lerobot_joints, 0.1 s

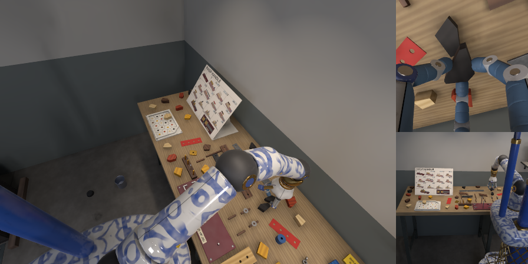R joints -14 62 -18 67 19 54 -43, 650 44 65, 0 0 -100, 80 60 0, 26, tips 0 -22 146, 18 11 146, -17 10 146. Torso joints 591. Base. Camera 181 -88 842, 32 60 -74, 90 -44 4
{"j1.pos": -13.7, "j2.pos": 62.1, "j3.pos": -17.7, "j4.pos": 66.6, "j5.pos": 19.3, "j6.pos": 53.9, "j7.pos": -43.4, "grip.pos": 18, "thumb_x.pos": 0.0, "thumb_y.pos": -21.5, "thumb_z.pos": 145.7, "index_x.pos": 18.0, "index_y.pos": 10.6, "index_z.pos": 145.8, "middle_x.pos": -17.1, "middle_y.pos": 10.2, "middle_z.pos": 145.9, "t1.pos": 591.3, "forward.pos": 0.0, "left.pos": 0.0, "turn_left.pos": 0.0}

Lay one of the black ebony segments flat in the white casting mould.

{"j1.pos": -13.8, "j2.pos": 62.0, "j3.pos": -17.7, "j4.pos": 66.8, "j5.pos": 19.3, "j6.pos": 53.8, "j7.pos": -43.4, "grip.pos": 8, "thumb_x.pos": 0.0, "thumb_y.pos": -8.8, "thumb_z.pos": 139.7, "index_x.pos": 1.9, "index_y.pos": -0.1, "index_z.pos": 136.8, "middle_x.pos": -0.4, "middle_y.pos": 0.8, "middle_z.pos": 136.6, "t1.pos": 591.3, "forward.pos": -13.8, "left.pos": 36.5, "turn_left.pos": 0.0}
